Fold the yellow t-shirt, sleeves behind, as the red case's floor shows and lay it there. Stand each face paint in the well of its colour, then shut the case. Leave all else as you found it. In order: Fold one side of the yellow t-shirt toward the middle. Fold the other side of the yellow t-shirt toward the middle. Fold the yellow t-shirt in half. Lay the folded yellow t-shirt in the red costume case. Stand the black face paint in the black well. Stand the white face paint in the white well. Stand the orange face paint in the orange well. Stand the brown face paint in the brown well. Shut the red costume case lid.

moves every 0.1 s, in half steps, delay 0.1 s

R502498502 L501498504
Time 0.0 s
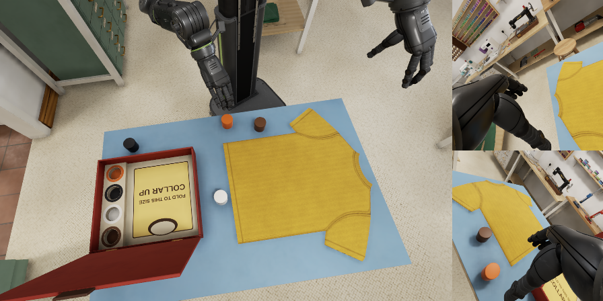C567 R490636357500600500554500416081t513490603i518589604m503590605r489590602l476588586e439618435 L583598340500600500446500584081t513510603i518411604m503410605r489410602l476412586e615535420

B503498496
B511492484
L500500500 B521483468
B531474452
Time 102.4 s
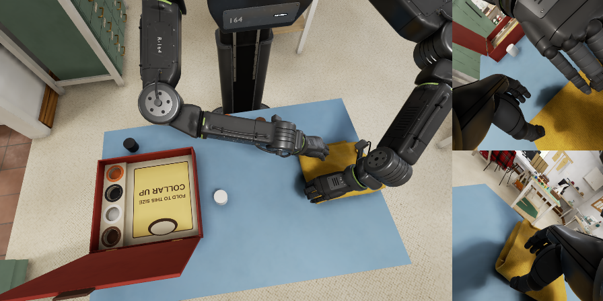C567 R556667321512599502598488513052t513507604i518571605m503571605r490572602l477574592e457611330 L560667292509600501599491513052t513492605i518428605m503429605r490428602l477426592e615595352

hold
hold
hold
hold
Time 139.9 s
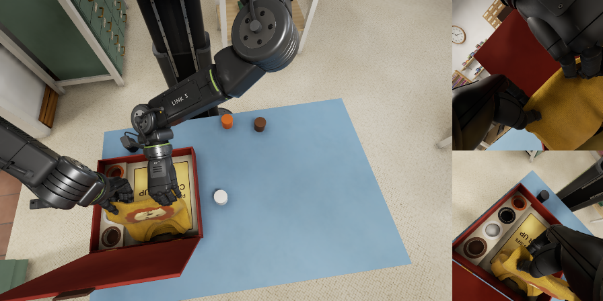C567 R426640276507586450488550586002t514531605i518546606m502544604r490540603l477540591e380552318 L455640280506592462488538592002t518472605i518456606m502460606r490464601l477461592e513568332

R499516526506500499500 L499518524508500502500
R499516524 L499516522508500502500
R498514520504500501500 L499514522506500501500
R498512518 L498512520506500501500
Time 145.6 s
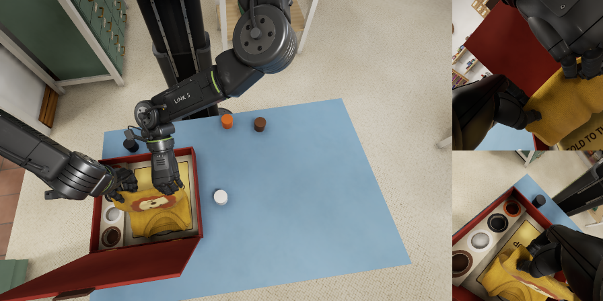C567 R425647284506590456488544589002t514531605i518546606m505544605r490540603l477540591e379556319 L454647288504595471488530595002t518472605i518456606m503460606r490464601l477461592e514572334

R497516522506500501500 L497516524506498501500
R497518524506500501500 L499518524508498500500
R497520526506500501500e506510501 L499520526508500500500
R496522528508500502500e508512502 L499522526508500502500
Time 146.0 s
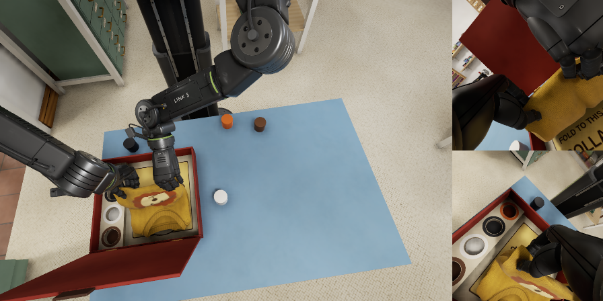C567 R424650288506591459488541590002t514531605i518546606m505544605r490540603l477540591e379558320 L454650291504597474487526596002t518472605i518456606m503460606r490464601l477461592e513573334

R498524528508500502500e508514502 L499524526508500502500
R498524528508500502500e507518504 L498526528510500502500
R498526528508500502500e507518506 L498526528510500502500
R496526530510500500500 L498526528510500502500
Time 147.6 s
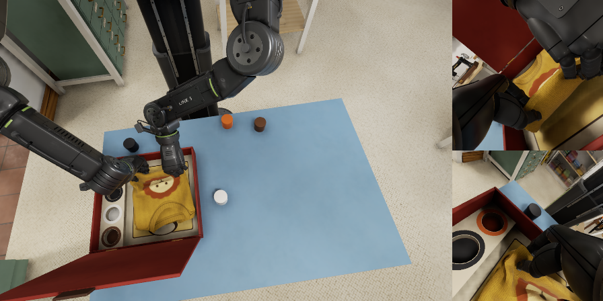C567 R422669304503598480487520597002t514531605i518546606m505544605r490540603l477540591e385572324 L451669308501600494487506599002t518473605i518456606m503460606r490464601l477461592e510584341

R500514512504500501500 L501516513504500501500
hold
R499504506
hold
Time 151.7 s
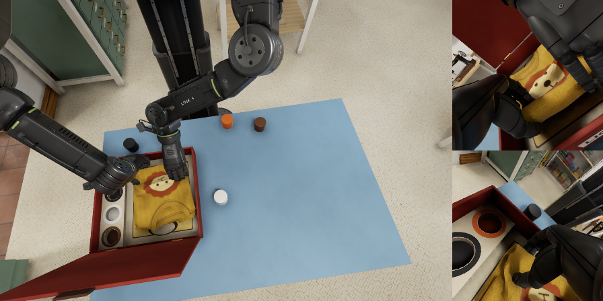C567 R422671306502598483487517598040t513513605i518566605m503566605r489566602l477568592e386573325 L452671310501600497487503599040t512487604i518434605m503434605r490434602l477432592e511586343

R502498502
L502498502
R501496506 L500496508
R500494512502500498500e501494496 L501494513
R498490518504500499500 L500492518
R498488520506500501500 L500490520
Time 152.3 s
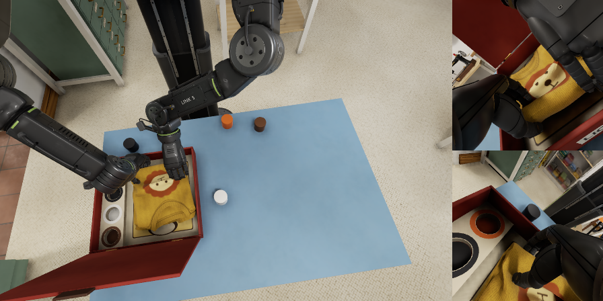C567 R422671307503599483487517598040t513513605i518566605m503566605r489566602l477568592e385573324 L452671311501600497487503599040t512487604i518434605m503434605r490434602l477432592e512586343

R498484520 L498486520
R498480520504500501500 L498480520
R497476522m500503500 L498476520
R497472522 L498472520
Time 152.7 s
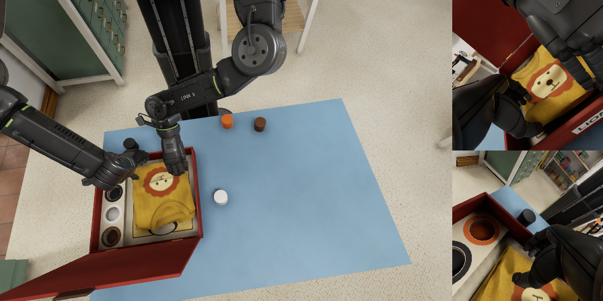C567 R422668310502599486487514598038t513513605i518566605m503562605r489566602l477568592e384571324 L451668314501600497487503599040t512487604i518434605m503434605r490434602l477432592e513586343

R498470518498500500500m500506501 L499470516
R499468514496500499500m500507501 L500468510e506486489
R500466510494500499500m500503500 L500468508e507484487
R501466506494500499500m500499500 L501468506e505482485
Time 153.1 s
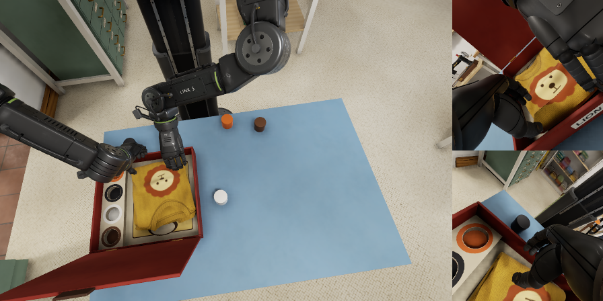C567 R422663313503599485487515598041t513513605i518566605m503567605r489566602l477568592e379568323 L451663317500600497487503599040t512487604i518434605m503434605r490434602l477432592e515584342

R501466506494500501500 L499466504e497470477
R501468506494500501500 L499466504e487454465
R501468506492500500500 L499466504e479446461
R499470504 L501470504e481446463
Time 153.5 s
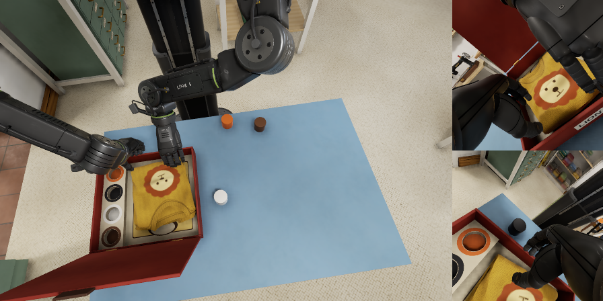C567 R421658313503598481487519597040t513513605i518566605m503566605r489566602l477568592e376563323 L451657317500600496487504599040t512487604i518434605m503434605r490434602l477432592e514580339

R501470504494500499500 L501472504e482452470
R501474504496500499500 L502474502e485456474
R502476502496500499500 L502476502e488464481
R502478502496500499500 L502478502e489470485
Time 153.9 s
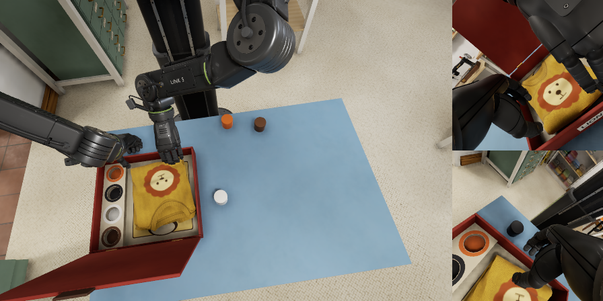C567 R421653314503597478487523597040t513513605i518566605m503566605r489566602l477568592e373560322 L451653318500600496487504599040t512487604i518434605m503434605r490434602l477432592e511571333

Le494480491
R502492502 L502492502
hold
hold
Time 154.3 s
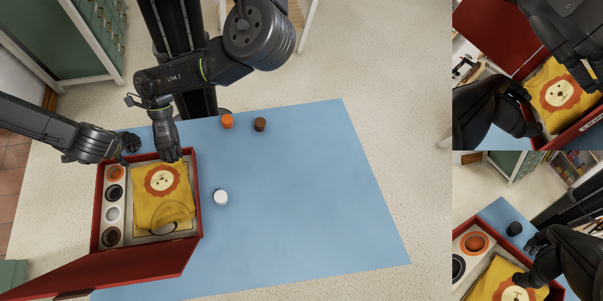C567 R421651314504597476487524596040t513513605i518566605m503566605r489566602l477568592e371558322 L451651317501600497487503599040t512487604i518434605m503434605r490434602l477432592e510567331

R501496504500506500500t500498500i500502500m500502500r500502500l500502500 L516494503
R501494504500512498500t500492500i500508500m500507500r500507500l500507500 L529490506498504500500
R499492506501518496500t500487500i500513500m500513500r500513500l500509499 L543486509498506500500
R501490506501520496500t500483500i500517500m500516500r500516500l500511497 L549486510498506500500
R498490508501524496500t500483499i500516499m500517500r500515500l500510496 L553484511498506500500
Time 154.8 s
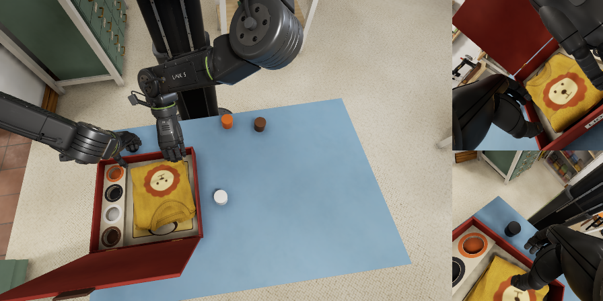C567 R421650314503597476493524597053t513507605i518573606m503572606r489573602l477575592e370558323 L455649318501600496489504599040t512487604i518434605m503434605r490434602l477432592e514565331

R498490508501524496500 L555484511498508500500
R498490508501526496500i500505499r500506500l500507496 L559484512498508500500e567490512
R498488508501528496500r500504500 L563484513498508500500
R498490510501530496500e478492510 L567482514496508499500
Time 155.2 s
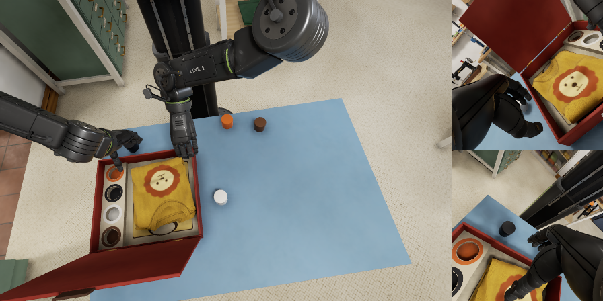C567 R421649315502597476507523597081t512490604i518588605m503589606r489588602l477585587e366557325 L464647319501600495493505600040t512487604i518434605m503434605r490434602l477432592e523563331

R498490510501530494500r500501500 L571482515496510499500
R496492511501532494500 L574482517496510499500
R496494511501534494500 L576484518498510500500e588484539
R495496513502534492500 L578484518498508502500e600496558
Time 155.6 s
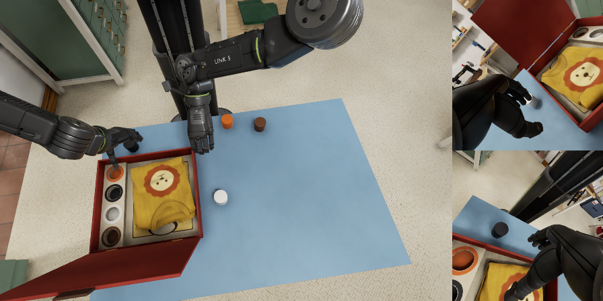C567 R420647316501597477525522594081t513490603i518589604m503589606r489590602l477586587e362556327 L475644321501600493499507600040t512487604i518434605m503434605r490434602l477432592e536559334

R495498513500534492500 L582484519498506500500e607504575
R493498515500536492500 L583486521496502501500e605506585
R493498515498538491500 L585486524496498499500e599506594
R490498516498538489500 L587488524496494499500e591506603
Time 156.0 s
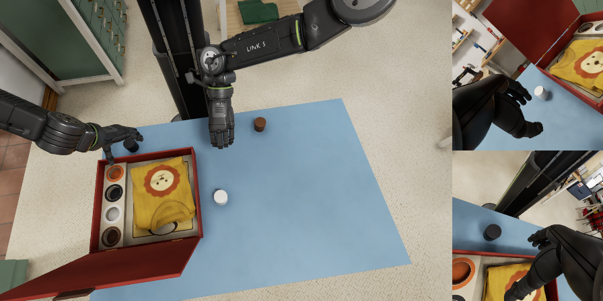C567 R419647318500597477545520587081t513490603i518589604m503589606r489590602l477586587e356556331 L489641324500600491503509600040t512487604i518434605m503434605r490434602l477432592e554559345

R489498516498538489500 L588486527496494499500e585500612
R488500518498538489500 L590488531496492499500e578494616
R488500518498540489500 L591488533496494499500e567486618
R488500520498540489500 L593488536496492499500
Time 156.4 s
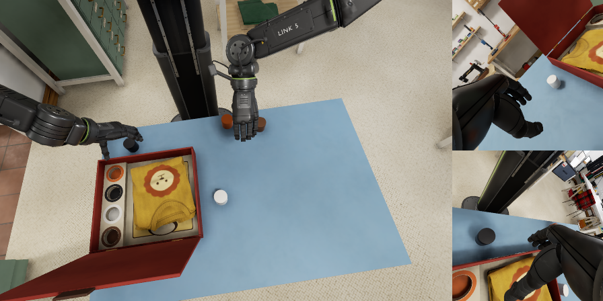C567 R418647320501597476565518574081t513490603i518589604m503589606r489590602l477586587e350556336 L504639328501599489499511599040t512487604i518434605m503434605r490434602l477432592e569559364

R488498520498542489500 L593488536496494501500
R488500520498540489500 L590490537496492501500
R488500520498540489500 L590490539496492499500
R488500518496540491500 L590490541496492499500
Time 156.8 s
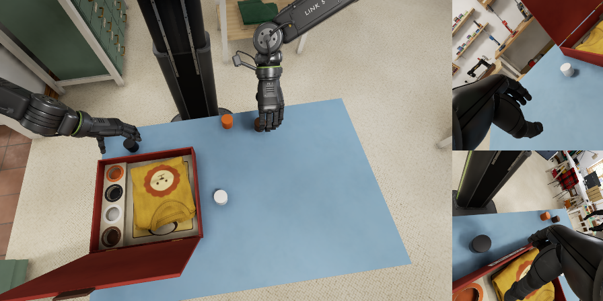C567 R416647323500597475582514555081t513490603i518589604m503589606r489590602l477586587e344556343 L520637334501599487495513599040t512487604i518434605m503434605r490434602l477432592e578554383

R488500518496540491500 L590490541496494499500
R490500518496540491500 L588492541496494499500
R490500518493540493500 L585492542496492499500
R492500517493540494500 L583492542496492499500
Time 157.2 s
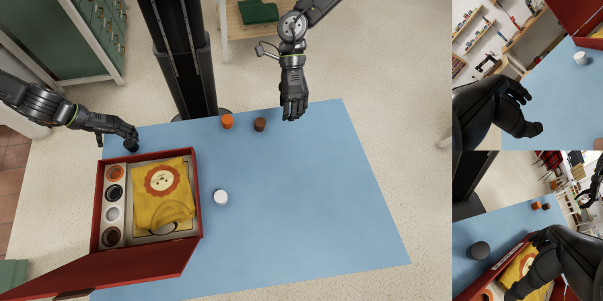C567 R414647326499596473594510534081t513490603i518589604m503589606r489590602l477586587e339556349 L536635340502599485491515598040t512487604i518434605m503434605r490434602l477432592e582546399

R492502517491538494500 L581492541496492499500
R493502515491536496500 L580492539496492499500
R491504514491536496500 L578492539496492499500
R493504513491536496500 L573492540496490499500
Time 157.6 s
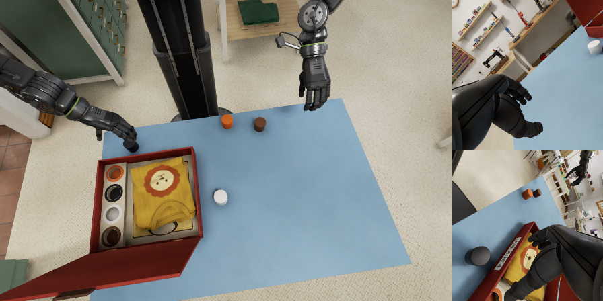C567 R412647329496595469599508511081t513490603i518589604m503589606r489590602l477586587e335559358 L550634347503598482487518598040t512487604i518434605m503434605r490434602l477432592e582538412

R491506512491534496500 L571492541494490499500
R493506513490532498500 L567494540494488499500
R493506513490532498500 L563494540494490499500
R496506511493530496500 L559496541496490499500
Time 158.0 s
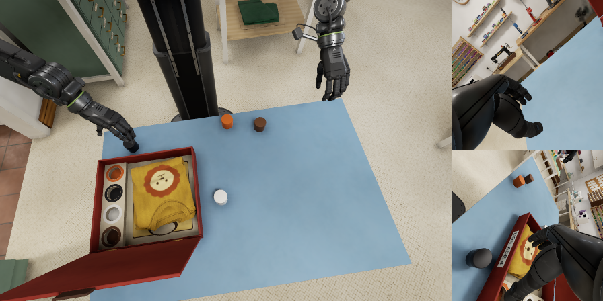C567 R411648330491593466599506490081t513490603i518589604m503589606r489590602l477586587e333564366 L563633354504598480481521596040t512487604i518434605m503434605r490434602l477432592e580533421

R496506509493530496500 L557494538496490499500
R494506509493528496500 L553496538496490497500
R494506509492526498500 L550496535496492497500
R494506509494524499500 L546496534496492499500
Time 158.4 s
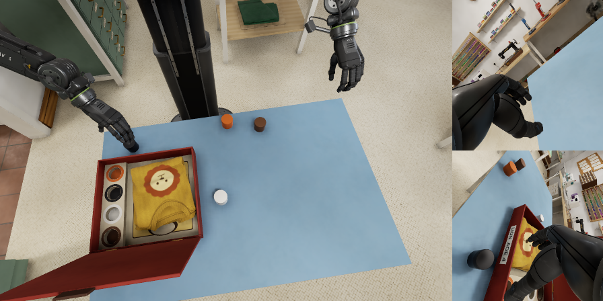C567 R410649332486592464596503472081t513490603i518589604m503589606r489590602l477586587e333568372 L573632360506597478476523594040t512487604i518434605m503434605r490434602l477432592e578530427

R496506507494522499500 L544496532496494499500
R498504508494520499500 L541496529496494499500
R499504506494518499500 L534496525498494498500
R497502504 L523498519
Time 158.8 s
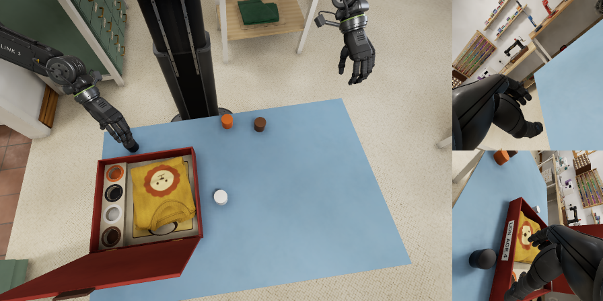C567 R409650333482591463591501459081t513490603i518589604m503589606r489590602l477586587e334571376 L581632365507597476472526593040t512487604i518434605m503434605r490434602l477432592e576529431

hold
hold
hold
hold
hold
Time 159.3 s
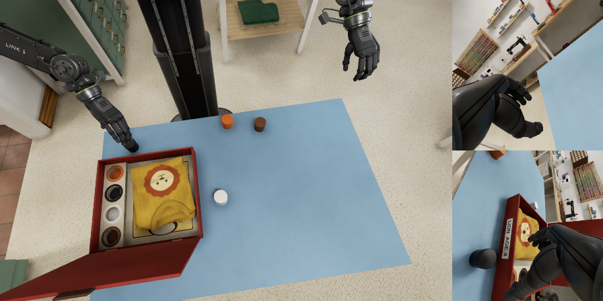C567 R409650333480591462589500454081t513490603i518589604m503589606r489590602l477586587e334572377 L585631368508597476471526592040t512487604i518434605m503434605r490434602l477432592e576528432

L498498500
R498502502 L496498499
hold
hold
L498500500
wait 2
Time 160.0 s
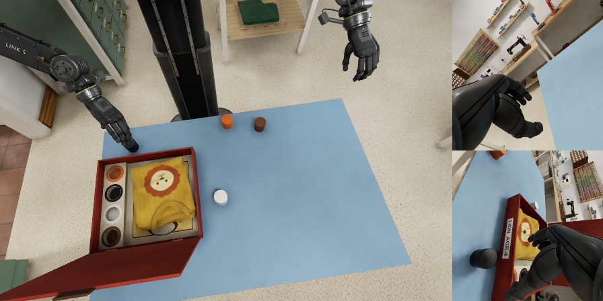C567 R409651334480591462589500454081t513490603i518589604m503589606r489590602l477586587e334572377 L584631367508597476471526592040t512487604i518434605m503434605r490434602l477432592e576528432

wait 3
Ri499500500m500492500r500497500l499502499
Ri497500500m500472494r500479499l500492503
Ri496500500m501455476r501451484l503467502
Ri496499500m502458463r502449462l506448483
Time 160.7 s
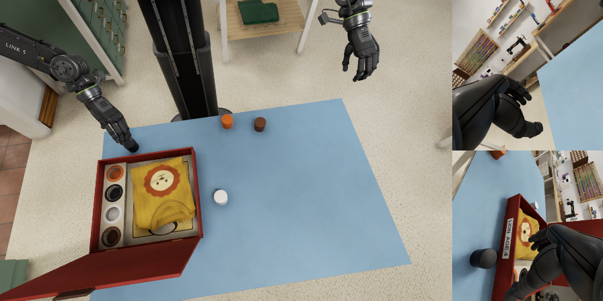C567 R409651334480591462589500454078t513490603i516590604m503571603r489577603l477581589e334572377 L584631367508597476471526592040t512487604i518434605m503434605r490434602l477432592e576529432

Rm501476467r502466458l504457462
Ri498500500m500492482l503480463
Rm501498491
Rm500499495
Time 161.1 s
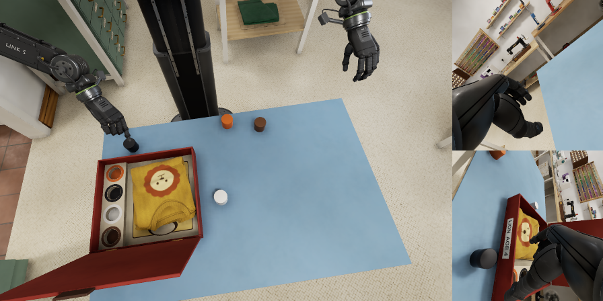C567 R409651334480591462589500454061t513490603i513589604m505537567r491533560l482532555e334572377 L584631367508597476471526592040t512487604i518434605m503434605r490434602l477432592e576529432

R500502500t500508501i500497501r500501496l500501496
R500508502500502500500t500514501i500491501
R499516504t500514501i500489501
R499522506500504500500t500505500i500489500
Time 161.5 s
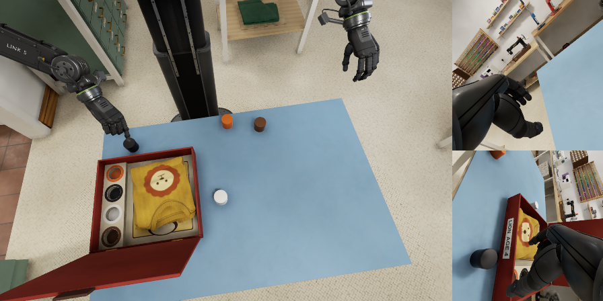C567 R409651334480591462589500454047t513499605i513582605m505537563r491534556l482533550e335572377 L584631367508597476471526592040t512487604i518434605m503434605r490434602l477432592e576529432

R501528506500504500500t500503500i500495500
R501532506500506498500t500504500i500497500e512520502
R501536506500506498500t500502500
R501538506500508500500i500499500
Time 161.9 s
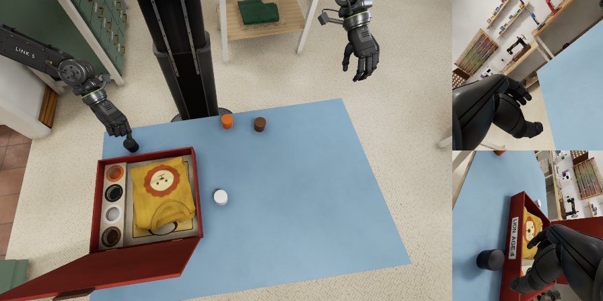C567 R409656335480591463587500451038t513505605i513575605m505537563r491534556l482533550e336575378 L584631367508597476471526592040t512487604i518434605m503434605r490434602l477432592e576529432

R501540504i500499500
R500540502500506500500
R500540502
R498540502
